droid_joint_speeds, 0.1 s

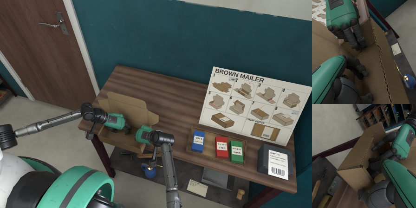R joints 10 41 -25 100 69 -55 -83, 448 -173 807, 41 0 -91, -1 100 0, 18, tips 15 41 122, 23 75 125, 6 72 124, -9 40 61, -21 40 56. L joints 32 21 -55 88 46 -51 -33, 456 -34 798, 18 1 -98, -27 96 -4, 37, tips 15 -24 123, 24 -75 125, 7 -76 126, -10 -40 66, -21 -39 59. Torso joints 325. Base. Camera -8 -387 1737, 58 21 -79, 33 -95 -1

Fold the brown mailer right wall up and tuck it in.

[-0.01, 0.00, 0.00, -0.01, 0.00, 0.01, -0.01, 0.98, -0.009, -0.042, 0.029, 0.005, 0.021, 0.009, 0.002, 0.023, 0.015, 0.000, -0.001, -0.009, -0.004, -0.004, -0.011, 0.00, 0.00, 0.00, 0.00, 0.00, 0.00, 0.00, 0.55, 0.001, 0.011, 0.000, 0.000, 0.000, 0.000, 0.000, 0.000, 0.000, 0.000, 0.000, 0.000, 0.000, 0.000, 0.000, 0.000, 0.000, 0.000, 0.00]
